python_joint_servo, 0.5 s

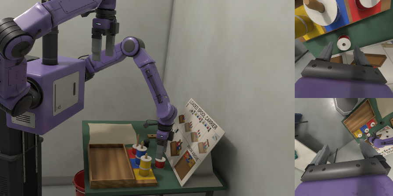R joints 157 32 75 89 26 -147 121, 339 -117 1355, 0 0 -100, 0 100 0, 94. L joints 127 3 13 93 -9 -43 33, 529 178 873, 0 0 -100, 1 100 0, 65. Torso joints 762. Base. Camera 769 -1071 1569, -25 91 -32, 95 29 10
right.servo_j([2.731, 0.553, 1.314, 1.555, 0.451, -2.560, 2.105])
right.gripper.move(0.094)
left.servo_j([2.223, 0.055, 0.234, 1.621, -0.165, -0.757, 0.579])
left.gripper.move(0.065)
torso.move(0.762)
base.move(0.000, 0.000, 0.000)

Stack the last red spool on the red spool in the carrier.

left.servo_j([2.147, 0.030, 0.220, 1.584, -0.182, -0.708, 0.573])
